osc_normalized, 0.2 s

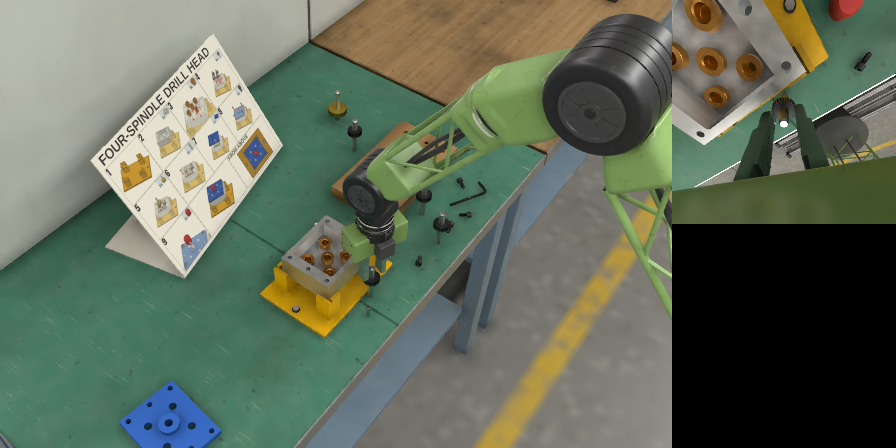R 806 -83 73, 0 0 -100, -48 -87 0, 27. Base. Camera 426 695 1202, 33 -57 -75, -86 -51 0

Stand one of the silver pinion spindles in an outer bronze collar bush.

[0.001, 0.000, -0.002, 0.000, 0.000, 0.000, 1.00, 0.000, 0.000, 0.000]
